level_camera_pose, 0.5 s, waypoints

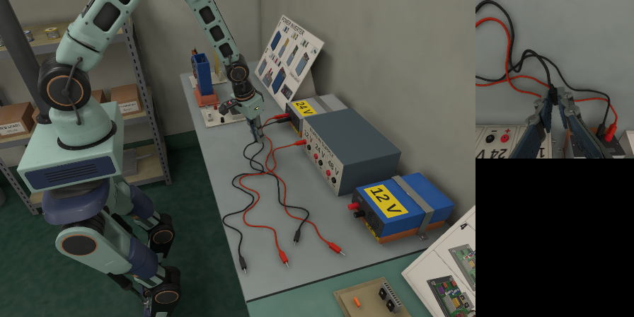R 30 638 913, 21 97 14, -55 0 83, 12. Base. Camera 731, -4 63 78, 100 7 0
R507659478521597514445500583012 B500500500

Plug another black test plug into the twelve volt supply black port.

R532663471525597507472500596000
